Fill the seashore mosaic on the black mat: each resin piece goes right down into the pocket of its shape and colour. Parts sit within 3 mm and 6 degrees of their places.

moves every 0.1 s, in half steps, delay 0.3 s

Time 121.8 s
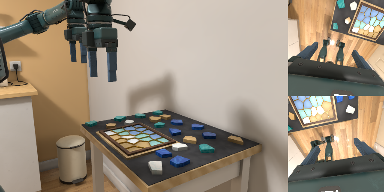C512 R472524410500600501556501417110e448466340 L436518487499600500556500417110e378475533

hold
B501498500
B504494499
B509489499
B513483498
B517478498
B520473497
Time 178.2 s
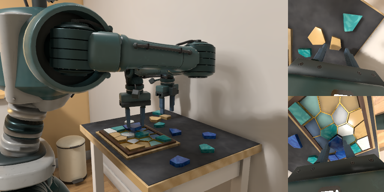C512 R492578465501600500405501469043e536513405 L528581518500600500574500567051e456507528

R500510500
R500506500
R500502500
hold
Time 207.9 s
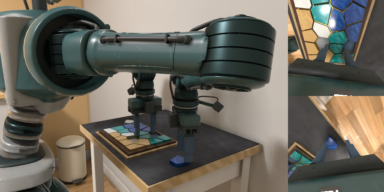C512 R529577404501600501508500400059e532506330 L501578451500600500593500536048e467501516

R492504512500566500500 L462498611502542501500
R494504510500560500500 L460500610502542501500
R495504508500550500500 L462504608502542501500
R496504507500532500500 L468510598502538501500
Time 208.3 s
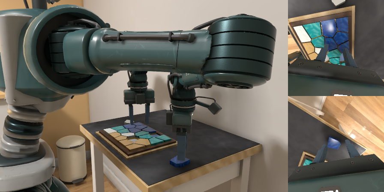C512 R527577406501600500466500406059e534506333 L494575472500600500600500509048e450499532

L474520578502530501500
R500502500500502500500 L482520550500520500500
L493510522
hold
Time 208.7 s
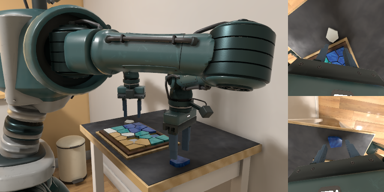C512 R526578408501600500438500421059e534507334 L487577494500600500598500480048e431500542

L500500500
hold
L500506500501500503506
L499516497e512500496
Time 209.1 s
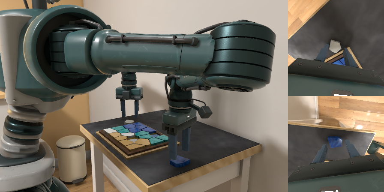C512 R526578408501600500438500421059e534507334 L485579499500600500596500474048e429500543

L499522497
L501520498
L500514500
L500508500
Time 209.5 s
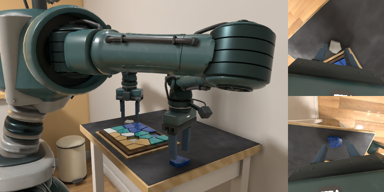C512 R526578408501600500438500421059e534507334 L485581499499600500596501474054e430501542

hold
hold
hold
L500498500500500500484
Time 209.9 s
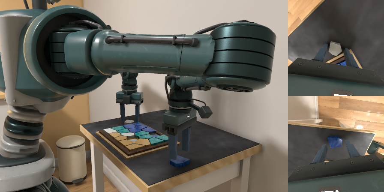C512 R526578408501600500438500421059e534507334 L485584499499600500596501474054e431502542

hold
hold
hold
hold
hold
